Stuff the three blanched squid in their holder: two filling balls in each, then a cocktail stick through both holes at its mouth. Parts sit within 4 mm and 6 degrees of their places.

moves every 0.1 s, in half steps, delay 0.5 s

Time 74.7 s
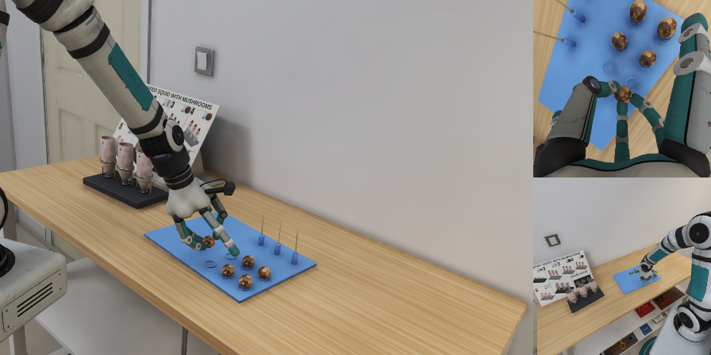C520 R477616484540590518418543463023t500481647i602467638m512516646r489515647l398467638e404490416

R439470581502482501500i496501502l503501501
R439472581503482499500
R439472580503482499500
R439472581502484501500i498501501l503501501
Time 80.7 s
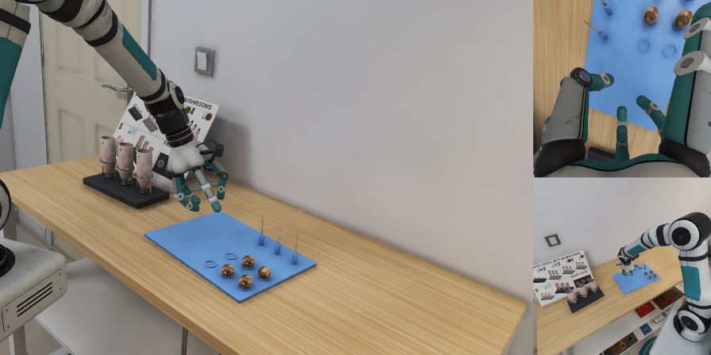C520 R480610501543590500410543499050t500467647i612464630m519527647r480526647l387464629e410494431

R542528454501522498500
R524530474500514500500
R513520486497508501500
R506510492
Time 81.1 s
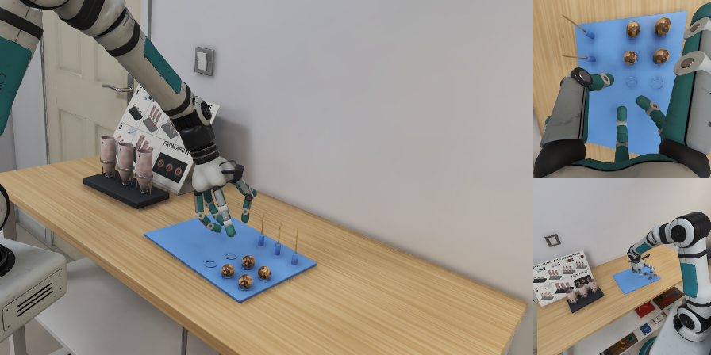C520 R498615484542590490413543524050t500467647i612464630m519527647r480526647l387464629e417496431

R503504495
hold
R499500497
hold
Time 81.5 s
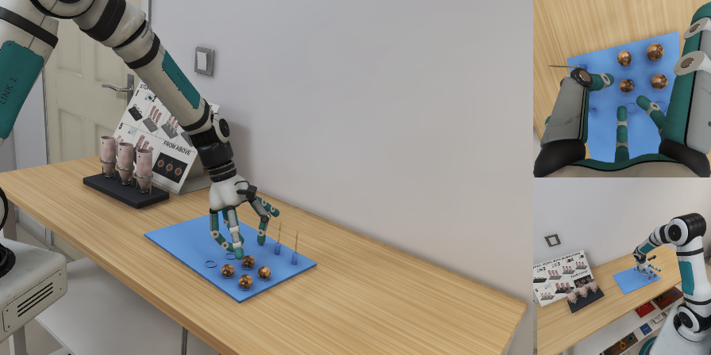C520 R503621479540590485415543532050t500467647i612464630m519527647r480526647l387464629e423498433

hold
hold
hold
R498498499
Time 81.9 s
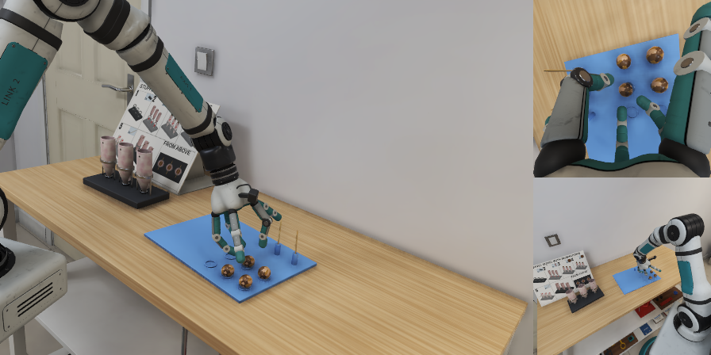C520 R504622478540590485416543532050t500467647i612464630m519527647r480526647l387464629e423499433

hold
R498498499
R498498499
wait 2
R501520498t500503500i501500499m499498500r502498500
R503538499t500507500m497495500r504495500
R503540499t500510500m495492500r506493500
R501530498t500511500m494491500r506491500
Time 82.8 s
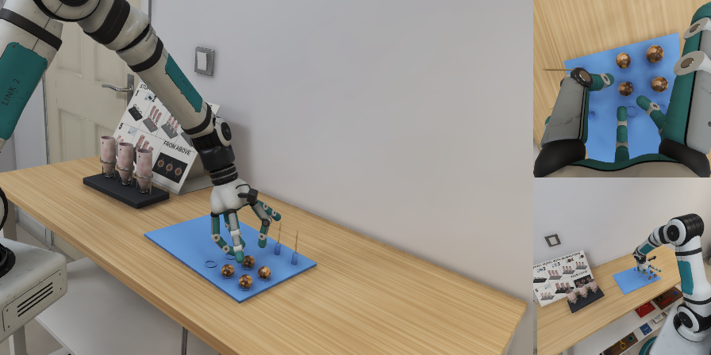C520 R503622478540590485416543531050t500467647i612464630m519527647r480526647l387464629e423499433

R499516497t500511500m493490500r507491500
Rt500507500m493490500r507490500
Rt500506500m497496500r503496500
Rt500504498m498498498r502498498
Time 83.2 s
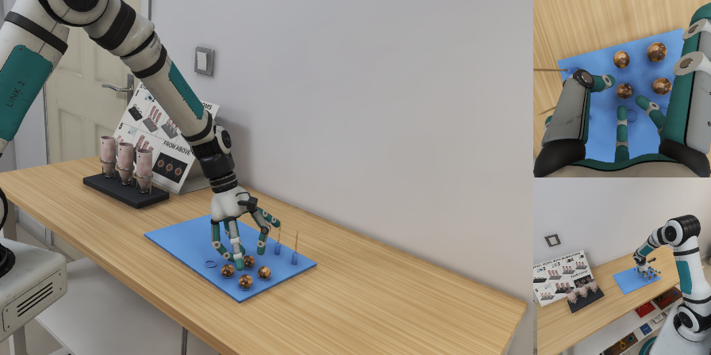C520 R504629478540590484415543531037t500475647i611464631m516522647r484522647l387464629e426501436

Rt500508495i500500499m497496496r503496496l502501502
Rt500511493i497501503m495493494r505494494l505501504
Ri494502505r505493495l506502505
Rt500508495i494502505m494492495l506502505
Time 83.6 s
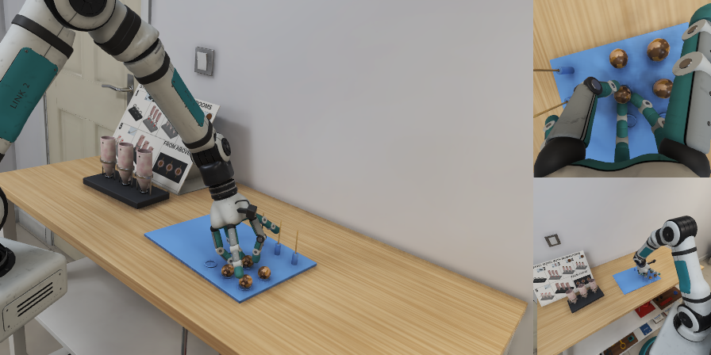C520 R504630478540590485416543532024t500480648i611464631m512516648r488516649l387464629e427502437

R498492499t500507496i494502505l506502505
R496462500i495502504l506502505
R488432503500498500500m494493496l506502504
R460432514499486502500l506502504
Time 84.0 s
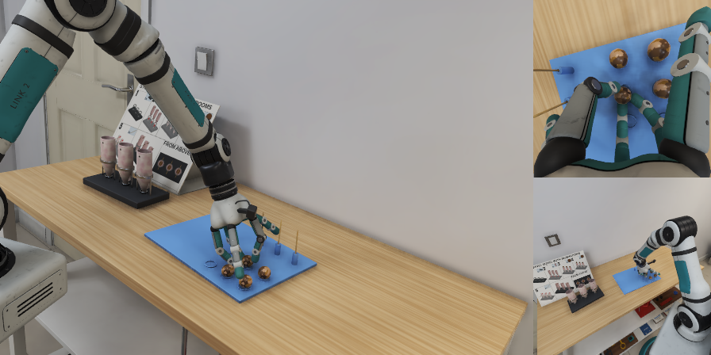C520 R504630478540590485415543532023t500483646i607465634m512516647r489517647l391465632e427502437

R432448527498474504500l507502504
R417462538498468504500l507502504
R416470546498466504500i499500500l507502504
R419474552498466504500
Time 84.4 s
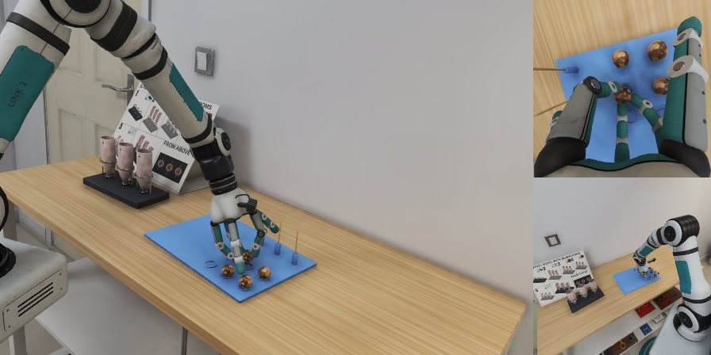C520 R502621479541590486415543530023t500482646i601467639m512516647r488516646l399467638e423499434

R424474557500464504500l505502503
R428474563501464503500i496501502l504501502
R429472565502464501500i494502503
R431472569502464501500
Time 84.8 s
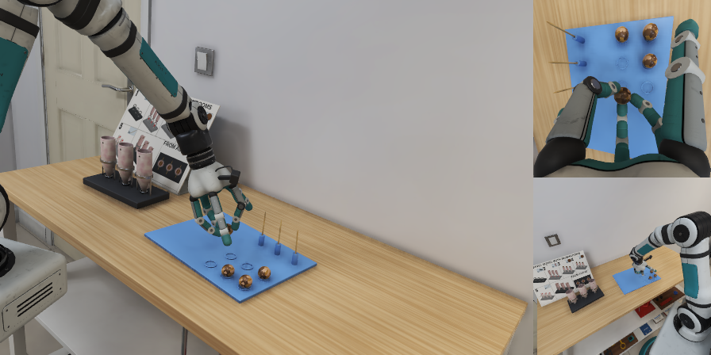C520 R486614487541591493410542510023t500482646i600468640m512516647r488516646l405469642e412494428

R437472572502466501500i495502503
R439474575504466502500i495502502
R439474577504466502500
R440472578504468500500
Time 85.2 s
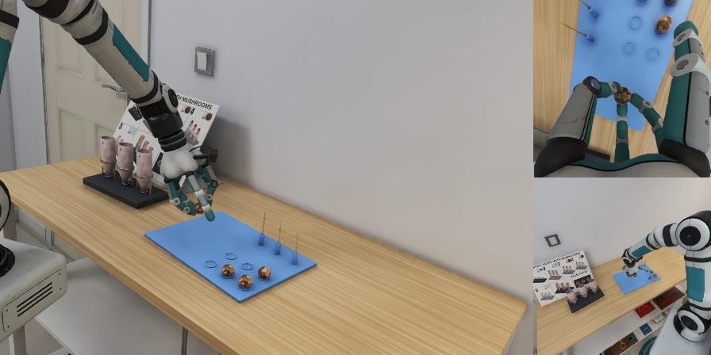C520 R467607503541591505411541482023t500482646i595469642m512516647r488516646l410471645e405492425

R445472578504470500500
R447472579504470500500
R446474580505470498500
R444474580505470498500
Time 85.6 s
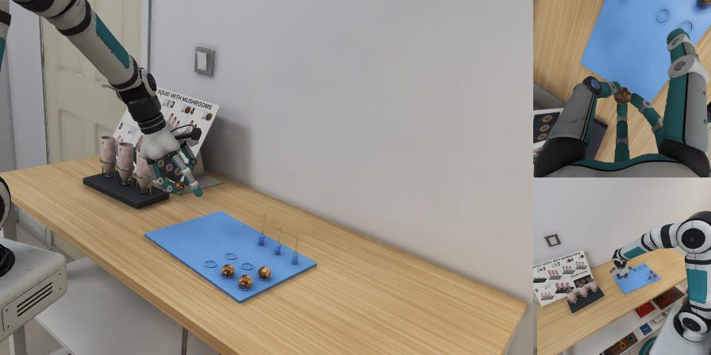C520 R455602518538591515417541463023t500482646i590471645m512516647r488516646l410471645e402492426

R445472578505472498500
R447474579507472499500
R448478575505474498500
R462496557501478498500
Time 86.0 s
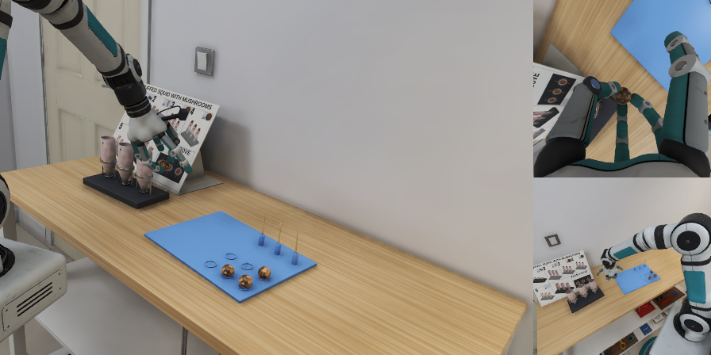C520 R442597536535590526428544446023t500482646i589471645m512516647r488516646l411471645e400493431

R476514535498484499500
R490514517499490502500
R495506506499494502500
R497502501
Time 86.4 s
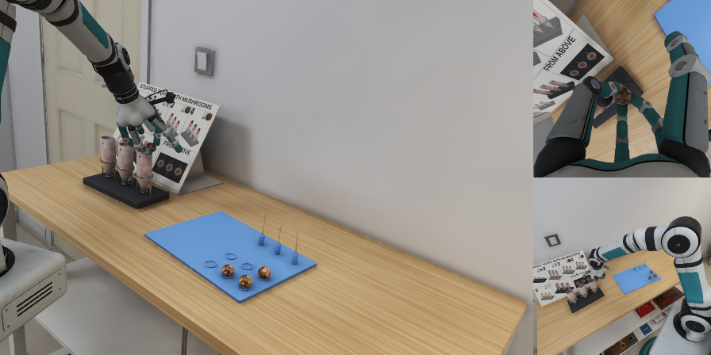C520 R428591555529588536443547433023t500482646i589471645m512516647r488516646l411471645e399495438

hold
R501500498
hold
hold
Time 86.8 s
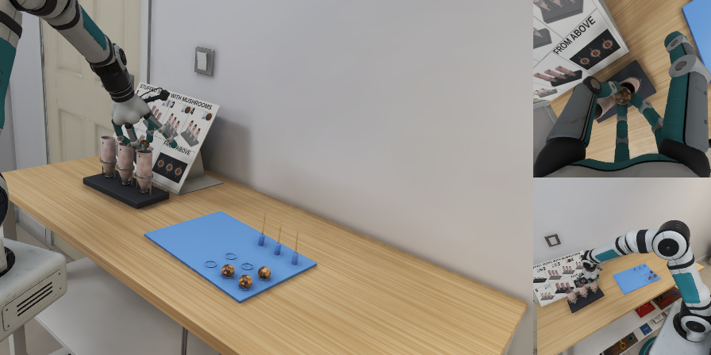C520 R425594560527589537447545428023t500482646i589471645m512516647r488516646l411471645e399498443

hold
hold
hold
R504496497
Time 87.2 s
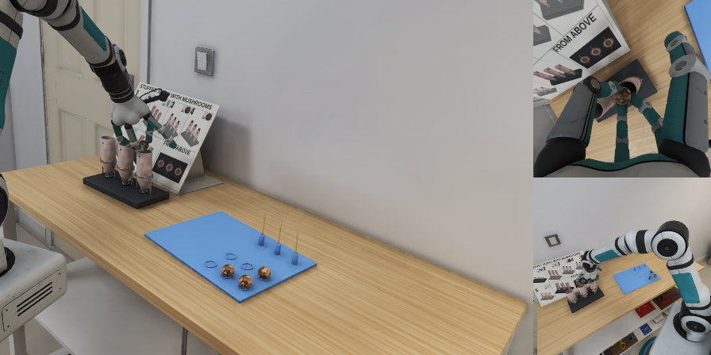C520 R425595560526589537447545428023t500482646i589471645m512516647r488516646l411471645e399498444

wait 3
R503502499t500503499m497496498r503496498
R506504501t500499500m500499500r500499500
Rm500501500r500501500
Rm500501500r499501500
Rt500500499m501501500r499501500
Rt500499500i502499499m501501500r499501500l498500499
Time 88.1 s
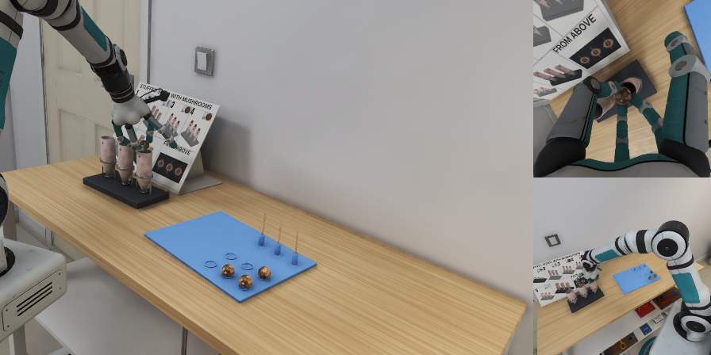C520 R425594560526589537447545428023t500482646i589471645m512516647r488516646l411471645e399498444

Rt500496500m502503500r498503500
R504494491t500498500m501501500r499501500
R516476472500502500500t500495500i507498497m503504500r498504500l493498497
R530468448498506499500t500493500i512496493m504506500r496506500l486495492
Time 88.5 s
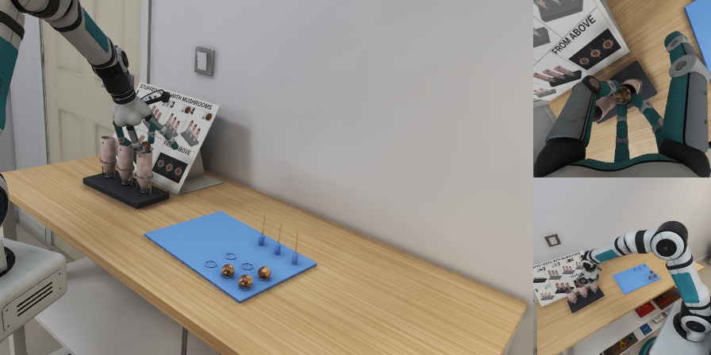C520 R426595560527589537447545428026t500480646i589471645m513517647r487518647l411471645e399498444

R545488429498510499500t500490500i513496492m505508499r495508499l485495490
R556516416498512499500i513496491m504506500r496506500l488496491
R560526413498514499500i510497493r498503500l490497492
R560524413498514499500i508497494
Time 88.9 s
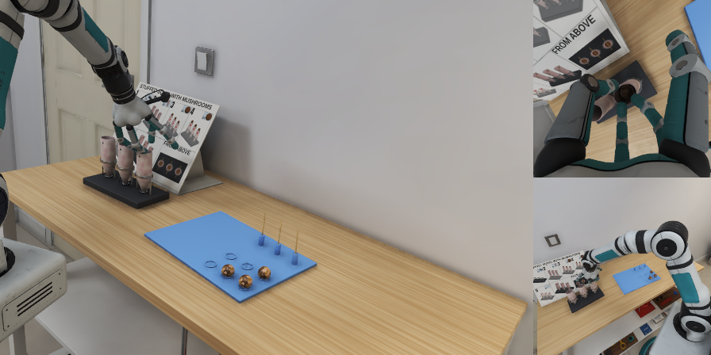C520 R427593558527589537447545428032t500477646i592470644m514519647r485520647l408470644e399497442

R560522413498514499500i506498495l496498496
R560522411498516499500l498499498
R560524411498518499500
R560524413498518499500
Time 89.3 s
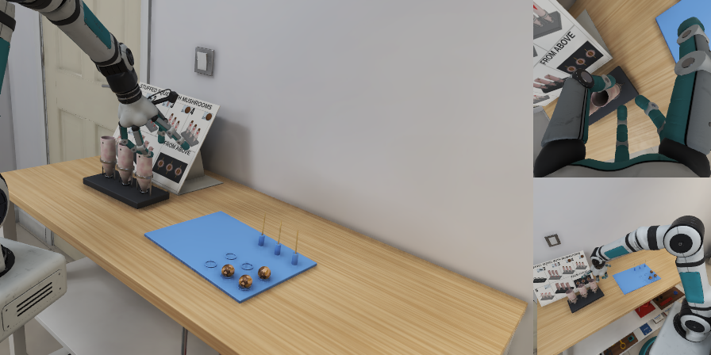C520 R439595541530589533441545433049t500468646i607466634m519526647r481526647l392465633e400493431

R560524413500518500500
R561524414500520500500
R560524413500520500500
R560524413500520500500
